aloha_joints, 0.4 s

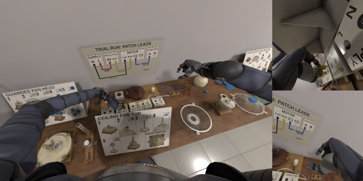R joints 84 76 -81 126 51 -49 67, 539 -250 373, 30 26 -92, 95 0 31, 14, tips 15 26 125, 15 68 126, 7 43 74, -10 40 66, -21 39 60. L joints 59 39 -94 68 -31 66 4, 495 98 94, 30 -76 -58, 91 42 -7, 1, tips 15 -34 124, 16 -56 125, 7 -45 63, -10 -42 56, -22 -42 51. Torso joints 807. Base. Head 0 50. Camera 127 0 714, 64 0 -77, 0 -100 0
[1.038, 0.674, -1.633, 1.184, -0.544, 1.155, 0.062, 0.01, 0.015, -0.034, 0.124, 0.016, -0.056, 0.125, 0.007, -0.045, 0.063, -0.010, -0.042, 0.056, -0.022, -0.042, 0.051, 1.461, 1.326, -1.417, 2.202, 0.882, -0.860, 1.172, 0.15, 0.015, 0.026, 0.125, 0.015, 0.068, 0.126, 0.007, 0.043, 0.074, -0.010, 0.040, 0.066, -0.021, 0.039, 0.060, 0.807, 0.000, 0.000, 0.000, 0.001, 0.871]

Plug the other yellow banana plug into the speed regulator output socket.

[1.021, 0.655, -1.631, 1.146, -0.544, 1.164, 0.042, 0.00, 0.017, -0.050, 0.118, 0.019, -0.039, 0.118, 0.007, -0.045, 0.063, -0.010, -0.043, 0.056, -0.021, -0.042, 0.051, 1.461, 1.324, -1.418, 2.199, 0.882, -0.860, 1.171, 0.14, 0.015, 0.026, 0.125, 0.015, 0.068, 0.126, 0.007, 0.043, 0.074, -0.010, 0.040, 0.066, -0.021, 0.039, 0.059, 0.807, 0.000, 0.000, 0.000, 0.001, 0.870]
